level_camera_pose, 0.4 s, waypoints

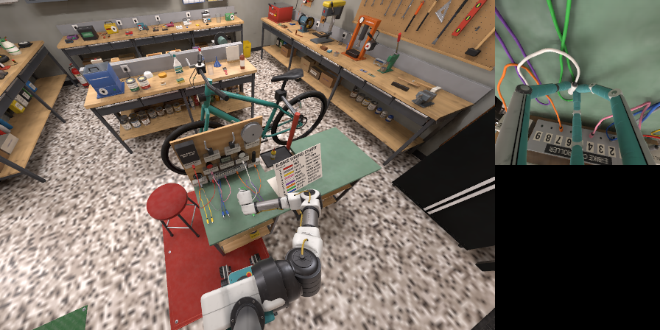R -50 1148 565, -10 87 48, -100 -9 -4, 6, tips 0 -20 199, 3 1 200, -5 1 200. Base. Camera 1166, -1 80 59, 100 1 0
R487787391490587548400491496006t500500500i500500500m500500500 B500500500

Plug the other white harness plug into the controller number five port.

R487788391490587548400491496004t500503499i493497497m507497497
